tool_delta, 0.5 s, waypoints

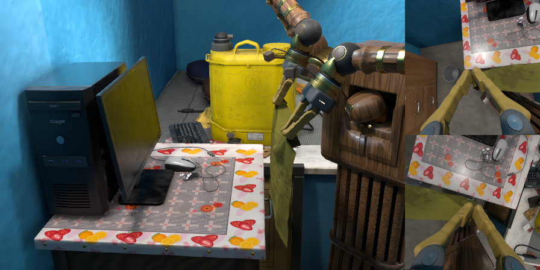R 207 370 1179, -37 93 3, 8 0 100, 1. L 191 370 924, -58 81 0, -1 0 100, 1. Camera 645, -2 37 93, 100 4 0

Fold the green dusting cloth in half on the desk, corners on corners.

R541503529500501500499 L534503537499504502499
